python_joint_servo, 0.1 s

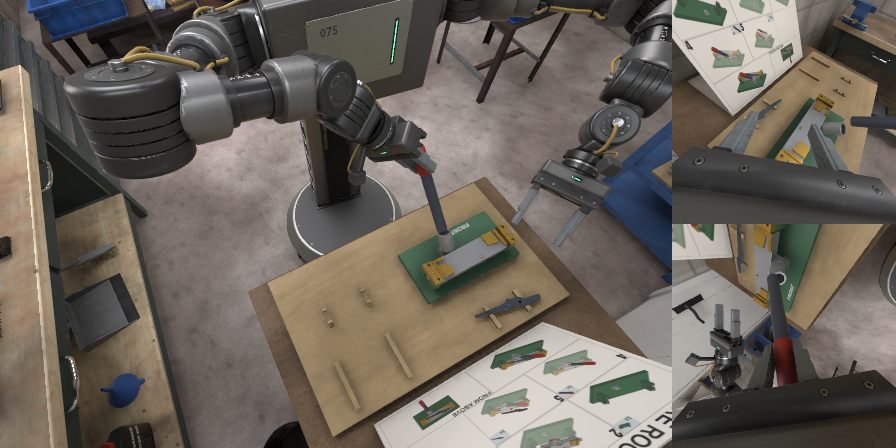R joints 116 19 -101 138 -41 -21 72, 390 40 221, 25 67 -70, -61 -45 -65, 25. L joints 94 61 -99 117 -29 -2 -90, 569 206 171, 48 -67 -57, -82 -57 -1, 70. Torso joints 701. Camera 719 -231 752, -45 12 -89, 32 95 -4
right.servo_j([2.017, 0.336, -1.760, 2.412, -0.715, -0.365, 1.260])
right.gripper.move(0.025)
left.servo_j([1.649, 1.057, -1.733, 2.049, -0.504, -0.034, -1.568])
left.gripper.move(0.070)
torso.move(0.701)

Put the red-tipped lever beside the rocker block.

right.servo_j([2.002, 0.276, -1.775, 2.392, -0.720, -0.422, 1.402])
right.gripper.move(0.000)
left.servo_j([1.649, 1.053, -1.734, 2.048, -0.505, -0.036, -1.566])
